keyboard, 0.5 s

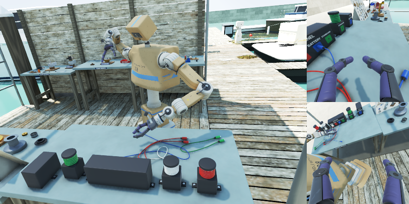R -399 279 1576, 0 73 -68, -87 34 36, 126, tips 0 -74 146, 0 74 147. L -159 616 925, -88 44 -14, -16 1 99, 22, tips 0 20 146, 0 -19 146. Base. Camera 1562, -3 41 91, 100 8 0

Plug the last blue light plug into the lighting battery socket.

L> d29 f12 w71 k1 e30 l5 x1
